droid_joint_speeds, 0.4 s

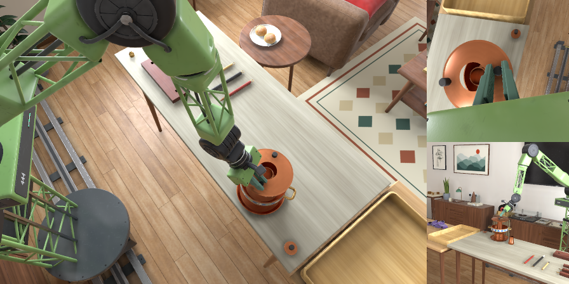R joints 8 53 118 -142 31 -9, 866 -197 222, 48 -39 -79, -63 -78 0, 16. Torso joints 866. Camera 676 -482 1109, 7 47 -88, 98 -21 -3

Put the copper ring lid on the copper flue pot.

[0.00, 0.18, -0.03, -0.15, 0.13, 0.18, 1.00, 0.000]
